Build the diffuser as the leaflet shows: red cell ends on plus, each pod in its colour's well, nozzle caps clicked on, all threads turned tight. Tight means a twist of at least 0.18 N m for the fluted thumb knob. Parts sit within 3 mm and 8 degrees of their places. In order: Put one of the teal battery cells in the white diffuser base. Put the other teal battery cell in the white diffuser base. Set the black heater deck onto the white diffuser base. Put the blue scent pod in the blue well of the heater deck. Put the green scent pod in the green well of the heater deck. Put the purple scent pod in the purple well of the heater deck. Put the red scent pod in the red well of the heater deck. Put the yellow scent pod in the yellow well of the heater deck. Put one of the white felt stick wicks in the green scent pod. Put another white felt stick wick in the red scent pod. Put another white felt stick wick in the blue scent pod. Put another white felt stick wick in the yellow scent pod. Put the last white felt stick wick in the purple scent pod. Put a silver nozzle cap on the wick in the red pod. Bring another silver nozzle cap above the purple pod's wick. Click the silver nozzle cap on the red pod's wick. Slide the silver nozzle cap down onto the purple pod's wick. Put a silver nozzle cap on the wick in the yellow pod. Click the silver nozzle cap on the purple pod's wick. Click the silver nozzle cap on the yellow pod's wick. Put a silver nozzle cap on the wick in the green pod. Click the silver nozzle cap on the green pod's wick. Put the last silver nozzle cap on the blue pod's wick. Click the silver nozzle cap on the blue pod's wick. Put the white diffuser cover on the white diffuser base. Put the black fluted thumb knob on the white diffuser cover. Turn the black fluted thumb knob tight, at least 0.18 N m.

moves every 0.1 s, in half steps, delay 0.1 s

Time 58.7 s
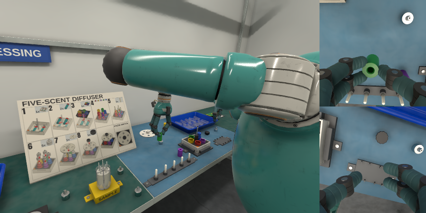C516 R586575464500600500546500589028t500477645i512522646m488522647e657494470 L508579418494600497581507559013t500515645i512484647m488485646e477505355

R508500507 L589504554500492500500
R500502500500498500500 L589510554500492500500
L589506554500494500500
L589506554500494500500
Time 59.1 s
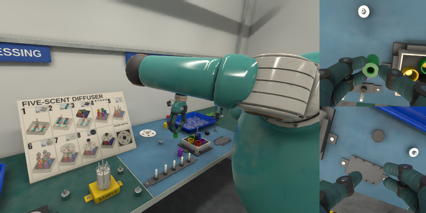C516 R587575464499600500543501590028t500477645i512522646m488522647e658494470 L528580430494600496577507563013t500515645i512484647m488485646e489508373

L587508553503494499500
L577508546503496499500
L563506538500498500500
L537504520500498500500
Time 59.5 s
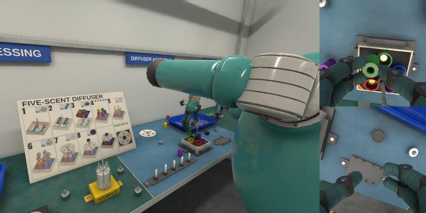C516 R587575464499600500543501590028t500477645i512522646m488522647e658494470 L545582440495600496575507566013t500515645i512484647m488485646e503511385

hold
L500500500
hold
L500502500
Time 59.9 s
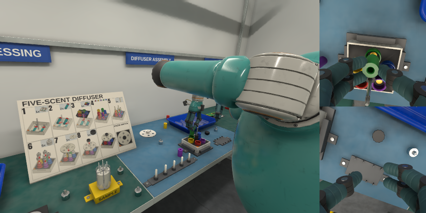C516 R587575464499600500543501590028t500477645i512522646m488522647e658494470 L547582441495600496575506566013t500515645i512484647m488485646e504511386

L501508498
L500514496
L499518497502500501500
L500518500
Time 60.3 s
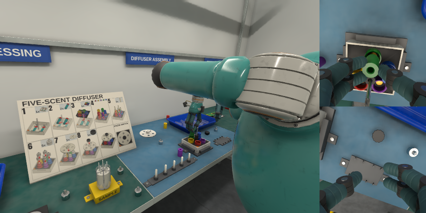C516 R587575464499600500543501590028t500477645i512522646m488522647e658494470 L547585440495600497575506566013t500515645i512484647m488485646e504512386

L500520500
L500522500
L500514500
hold
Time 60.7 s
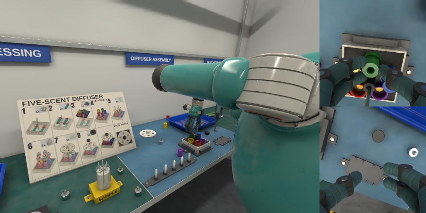C516 R587575464499600500543501590028t500477645i512522646m488522647e658494470 L547588441494600497575506566013t500515645i512484646m488485646e504514386

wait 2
Lt500493498i500507498m500505499
Lt500499500i500501500m500501500
Lt500501500i500499500m500499500
Lt500502500i500497500m500497500
Lt500503500i500496500m500496500
Lt500504500i500496500m500496500
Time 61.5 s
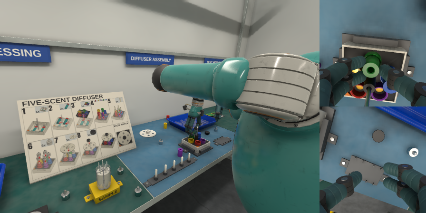C516 R587575464499600500543501590028t500477645i512522646m488522647e658494470 L547588440494600497575506566019t500518646i512481647m488483646e504514386

hold
L500500500t500503500i500499500
Lm500499500
Lm500499500
L500492500
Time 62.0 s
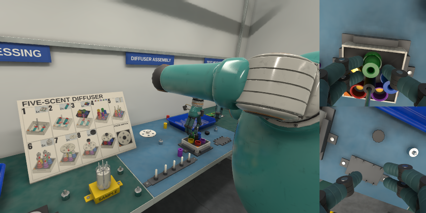C516 R587575464499600500543501590028t500477645i512522646m488522647e658494470 L547589440494600497575506566025t500522646i512479647m488480646e504514386

L500472500
L497452498t500502500i500498500m500498500
L495440490
L485442475498498499500
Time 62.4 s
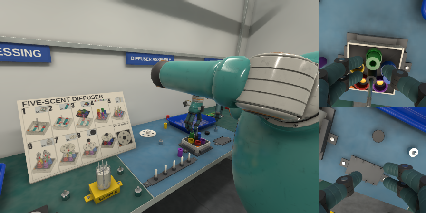C516 R587575464499600500543501590028t500477645i512522646m488522647e658494470 L546579439494600497575506566028t500523646i512478647m488478646e502509385

L467464450498490499500
L454492433498482499500
L451518426498482499500
L453536430500484500500
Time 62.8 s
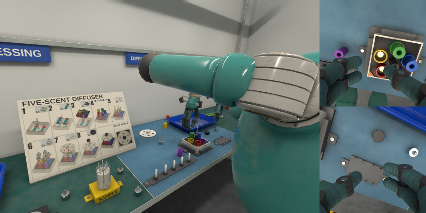C516 R587575464499600500543501590028t500477645i512522646m488522647e658494470 L538576426495600496567506574029t500523646i512477647m488478646e490506374

L456548434500484500500
L462554442498486499500
L473554456
L483542471500498500500
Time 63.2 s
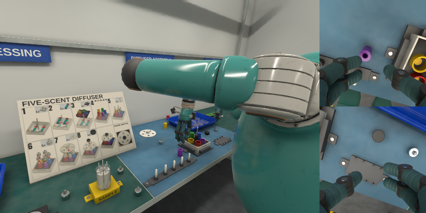C516 R587575464499600500543501590028t500477645i512522646m488522647e658494470 L530588413496600496560506580029t500523646i512477647m488478646e482512364

L491520488
hold
hold
L496510502
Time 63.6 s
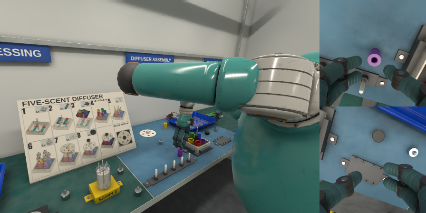C516 R587575464499600500543501590028t500477645i512522646m488522647e658494470 L529590412496600496560505580029t500523646i512477647m488478646e481513362

L493518503
L496524502
L501526503t500496500i500504500m500504500
L502524501t500496499i500503499m500502500e504508505
